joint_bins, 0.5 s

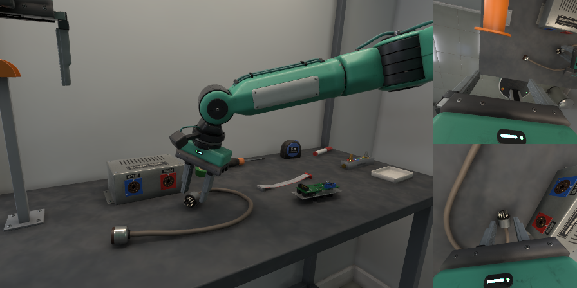R joints 79 16 -98 78 74 -65 -58, 675 -1 35, 20 13 -97, 80 55 24, 39. L joints 98 52 -87 99 96 -98 48, 597 296 286, 0 0 -100, 0 -100 0, 110. Torso joints 694. Camera 149 242 290, 85 -48 -24, -49 -87 2

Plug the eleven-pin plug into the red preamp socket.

124 126 127 123 126 131 126 91 128 128 128 128 128 128 128 255 128
